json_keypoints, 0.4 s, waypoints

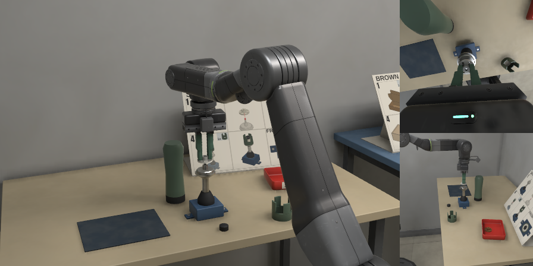R 268 -560 178, 0 0 -100, -99 -11 0, 16. Base. Camera 396 753 645, -8 -95 -29, -99 10 -3
{"arm": {"points": [267.8, -560.4, 297.9, 286.1, -558.3, 178.0, 250.5, -562.3, 177.8]}, "base": [0.0, 0.0, 0.000]}

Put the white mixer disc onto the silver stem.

{"arm": {"points": [267.0, -560.4, 287.6, 277.4, -559.1, 167.6, 257.6, -561.4, 167.6]}, "base": [-0.1, 0.2, 0.000]}
